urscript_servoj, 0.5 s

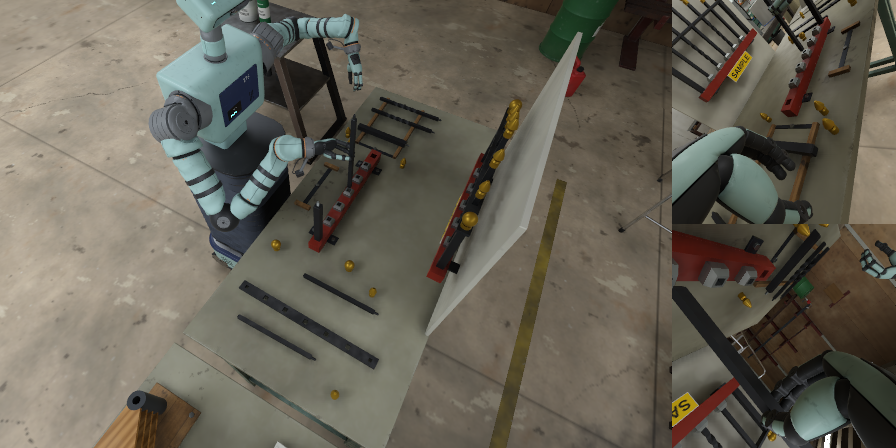R joints 35 22 -37 127 16 -60 -43, 495 2 220, 100 0 0, 0 100 -9, 7, tips 15 29 104, 20 49 105, 6 48 105. L joints -25 64 43 127 121 -91 5, 302 422 142, 0 0 -100, -82 58 0, 32, tips 13 -17 104, 20 -61 106, 6 -62 105. Torso joints 265. Base. Camera 798 -710 1015, -23 49 -84, 88 47 4
servoj([0.6160, 0.3815, -0.6523, 2.2231, 0.2800, -1.0537, -0.7519]) # right
rq_move(234) # right
set_thumb([0.015, 0.029, 0.104]) # right
set_index([0.020, 0.049, 0.105]) # right
set_middle([0.006, 0.048, 0.105]) # right
servoj([-0.4416, 1.1116, 0.7516, 2.2095, 2.1038, -1.5841, 0.0786]) # left
rq_move(154) # left
set_thumb([0.013, -0.017, 0.104]) # left
set_index([0.020, -0.061, 0.106]) # left
set_middle([0.006, -0.062, 0.105]) # left
set_torso([0.265])
set_base([0.000, 0.000, 0.0000])

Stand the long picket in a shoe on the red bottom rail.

servoj([0.6306, 0.4278, -0.6586, 2.2178, 0.3283, -1.0109, -0.7740]) # right
rq_move(255) # right
set_thumb([0.016, 0.048, 0.096]) # right
set_index([0.018, 0.039, 0.102]) # right
set_middle([0.005, 0.039, 0.101]) # right
rq_move(155) # left
set_middle([0.006, -0.061, 0.105]) # left
